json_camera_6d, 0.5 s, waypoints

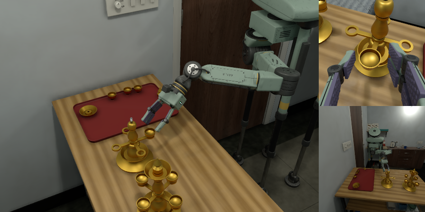R -23 64 1194, -60 80 -8, -70 -47 54, 53. Base. Camera 915, -2 -80 -60
{"arm": {"position": [-0.023, 0.064, 1.194], "rotation": [-0.388, -0.381, -0.839, -0.699, -0.472, 0.537], "gripper": 0.053}, "base": [0.000, 0.000, 0.000]}

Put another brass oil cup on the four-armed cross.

{"arm": {"position": [-0.026, -0.057, 1.344], "rotation": [-0.498, -0.419, -0.759, -0.524, -0.552, 0.649], "gripper": 0.053}, "base": [0.000, 0.000, 0.000]}
